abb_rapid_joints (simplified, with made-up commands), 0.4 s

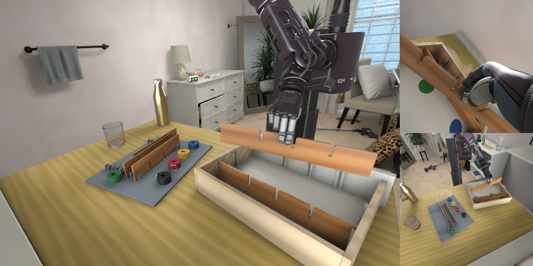R joints 5 135 -47 131 43 -42 119, 301 -493 170, -1 -11 -99, 57 -82 9, 2, tips 12 32 104, 19 46 105, 5 46 105, -9 36 47, -18 35 43. Torso joints 704. Base. Camera 631 -861 391, -85 36 -39, 41 91 -7
MoveAbsJ [5.1,135.0,-46.9,131.4,43.2,-41.6,118.7], v10, fine, tool0;
g_MoveTo 1.6;
Set_thumb [12.1,31.8,104.1];
Set_index [19.2,46.0,104.6];
Set_middle [5.3,46.1,105.2];
Set_ring [-9.0,36.1,47.2];
Set_little [-18.3,34.7,42.6];
Set_torso [703.6];
Set_base [0.0,0.0,0.0];

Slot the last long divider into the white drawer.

MoveAbsJ [-5.2,128.4,-35.3,131.8,50.8,-58.8,131.1], v150, fine, tool0;
g_MoveTo 0.0;
Set_thumb [13.4,42.7,100.5];
Set_index [18.3,40.7,102.5];
Set_middle [4.9,41.6,103.1];
Set_ring [-8.7,35.9,47.0];
Set_little [-18.0,34.7,42.6];
Set_base [-0.1,-0.1,0.0];
